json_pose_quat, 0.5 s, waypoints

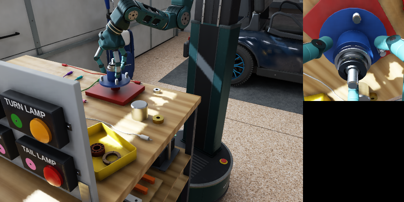R 490 -76 943, 0 0 -100, -61 80 0, 70, tips 0 -43 152, 38 22 152, -37 22 153. Base. Camera 1040 665 1308, -63 -61 -49, -70 72 0
{"arm": {"position": [0.490, -0.076, 0.943], "rotation": [0.001, -0.320, 0.947, -0.002], "gripper": 0.070, "thumb": [0.000, -0.043, 0.152], "index": [0.038, 0.022, 0.152], "middle": [-0.037, 0.022, 0.153]}, "base": [0.000, 0.000, 0.000]}

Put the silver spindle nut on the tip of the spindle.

{"arm": {"position": [0.490, -0.076, 0.975], "gripper": 0.071, "thumb": [0.000, -0.044, 0.153], "index": [0.038, 0.022, 0.153], "middle": [-0.038, 0.022, 0.153]}}
